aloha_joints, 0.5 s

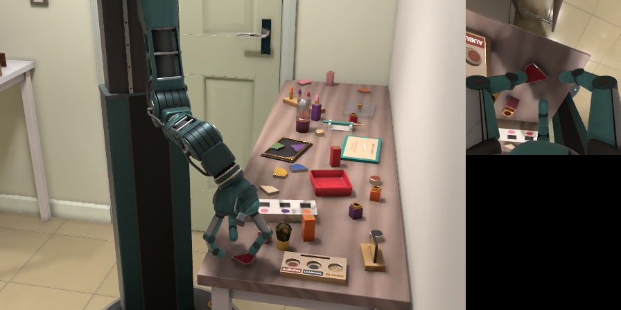R joints 1 11 91 29 -73 132, 493 43 29, 1 0 -100, -71 -71 0, 60, tips 0 -38 145, 33 19 145, -33 19 145. Torso joints 777. Base. Camera 1456 -340 710, -85 33 -41, 36 93 0
[0.018, 0.187, 1.582, 0.505, -1.275, 2.310, 0.40, 0.000, -0.038, 0.145, 0.033, 0.019, 0.145, -0.033, 0.019, 0.145, 0.777, 0.000, 0.000, 0.000]

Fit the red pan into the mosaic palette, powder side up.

[-0.007, 0.256, 1.550, 0.528, -1.343, 2.278, 0.31, 0.000, -0.032, 0.138, 0.026, 0.015, 0.137, -0.026, 0.015, 0.137, 0.777, 0.000, 0.000, 0.000]
